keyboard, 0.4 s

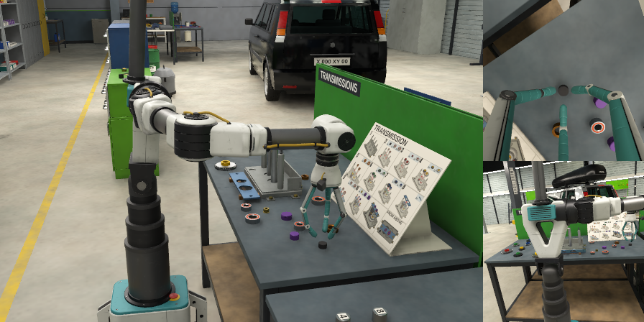R 226 617 1219, 0 100 0, -66 0 75, 35, tips 0 -23 199, 21 12 200, -21 12 200. Base. Camera 665, 0 32 95, 100 0 0

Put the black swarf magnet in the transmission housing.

> f10 x1
